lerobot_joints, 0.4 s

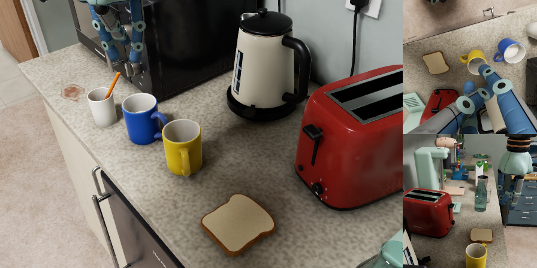R joints -81 17 75 -8 86 -9, 104 488 312, 0 0 -100, 0 100 0, 32, tips 0 29 134, 16 14 156, -18 10 156. Torso joints 264. Camera 318 -58 615, -13 76 -64, 99 13 -5
{"j1.pos": -80.8, "j2.pos": 17.3, "j3.pos": 74.9, "j4.pos": -8.4, "j5.pos": 86.4, "j6.pos": -8.8, "grip.pos": 22, "thumb_x.pos": 0.0, "thumb_y.pos": 29.3, "thumb_z.pos": 133.6, "index_x.pos": 16.2, "index_y.pos": 14.1, "index_z.pos": 155.7, "middle_x.pos": -18.2, "middle_y.pos": 9.7, "middle_z.pos": 155.7, "t1.pos": 263.7}

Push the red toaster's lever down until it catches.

{"j1.pos": -80.8, "j2.pos": 17.3, "j3.pos": 74.9, "j4.pos": -8.4, "j5.pos": 86.4, "j6.pos": -8.7, "grip.pos": 7, "thumb_x.pos": 0.0, "thumb_y.pos": 3.5, "thumb_z.pos": 146.0, "index_x.pos": 16.7, "index_y.pos": 9.2, "index_z.pos": 109.1, "middle_x.pos": -16.3, "middle_y.pos": 9.0, "middle_z.pos": 109.2, "t1.pos": 263.7}
